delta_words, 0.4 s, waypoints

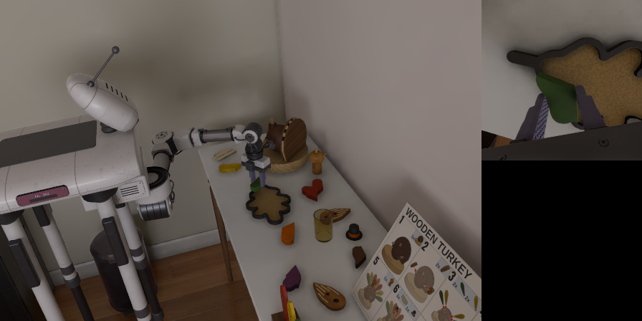R -60 1079 1579, -1 100 1, 77 1 -64, 37. Base. Camera 1144, -6 52 85, 99 12 0

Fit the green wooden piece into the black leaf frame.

R right 1 down 6 away 3 close 37
